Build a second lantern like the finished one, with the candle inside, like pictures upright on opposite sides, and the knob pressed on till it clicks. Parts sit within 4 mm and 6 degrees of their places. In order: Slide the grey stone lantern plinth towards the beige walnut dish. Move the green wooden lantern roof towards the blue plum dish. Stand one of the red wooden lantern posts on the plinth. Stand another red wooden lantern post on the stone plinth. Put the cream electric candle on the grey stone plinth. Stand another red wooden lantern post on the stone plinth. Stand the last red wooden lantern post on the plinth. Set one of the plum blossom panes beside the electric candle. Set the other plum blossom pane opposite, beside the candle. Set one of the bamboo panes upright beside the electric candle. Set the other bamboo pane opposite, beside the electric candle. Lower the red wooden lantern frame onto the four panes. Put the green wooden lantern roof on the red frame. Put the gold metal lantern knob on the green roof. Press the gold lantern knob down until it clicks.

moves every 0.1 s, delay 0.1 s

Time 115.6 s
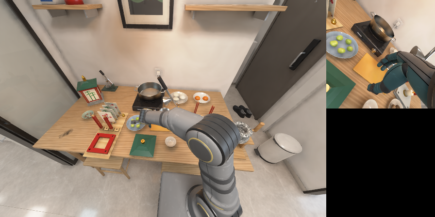C546 R478636357500600500510500600047t513509605i520569605m505569606e524549281 E506546

B490563500
B489568499
B488571499
B488572499
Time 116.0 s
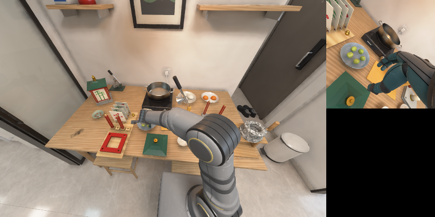C546 R478636357500600500510500600047t513509605i520569605m505569606e524549281 E506546

B488572499
B489570499
B489565499
B491558499
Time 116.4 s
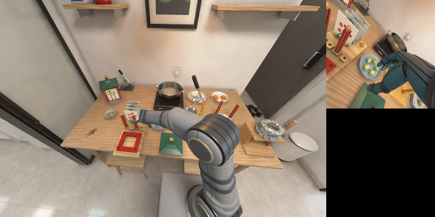C546 R478636357500600500510500600047t513509605i520569605m505569606e525549281 E506546

B492551499
B493542500
B494532500
B497520500
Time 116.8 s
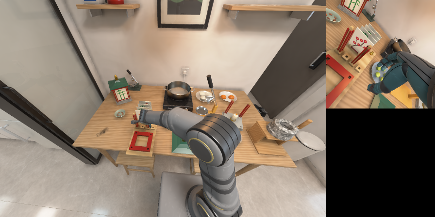C546 R479636357500600500510500600047t513509605i520569605m505569606e525549281 E506546

hold
hold
hold
hold
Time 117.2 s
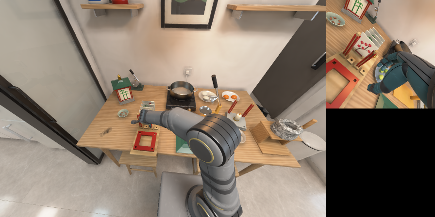C546 R479636357500600500510500600047t513509605i520569605m505569606e525549281 E506546

hold
hold
hold
R499500509t500503500i500497500m500497500
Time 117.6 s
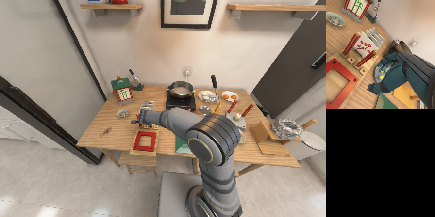C546 R478636357500600500510500600047t513509605i520569605m505569606e524549281 E506546

R496500519t500505500i500495500m500495500
R492500538i500495500m500495500
R489499551t500504500i500495500m500495500
R488500555t500501500i500499500m500499500
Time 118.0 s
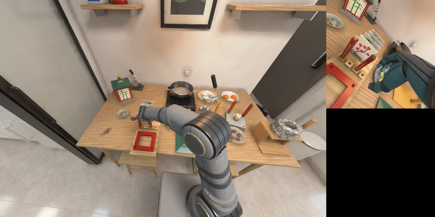C546 R476636365500600500510500600039t513513605i520565605m505565606e523551285 E506546

R489502550500499501500t500505499i499497500m500497499
R493506534t500502500i500498500m500499500
R497509520t500505499i500497499m500497499
R499508508t500511498i499494499m500494499
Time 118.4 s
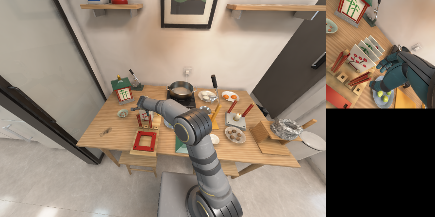C546 R472638381500600499509501600032t513517604i520562605m505562605e519560297 E506546

Rt499500500i500501500m500500501
Ri500502501m500502501
hold
hold
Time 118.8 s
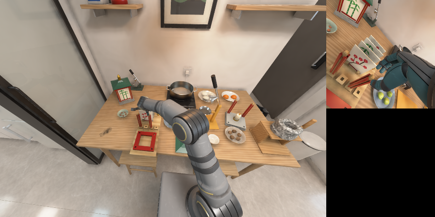C546 R472640382500600500509500600030t512519604i520561605m505561606e518562299 E506546

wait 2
R501501500500498500500
R502503500501496500500
R502507500501494500500
R502512500500494500500
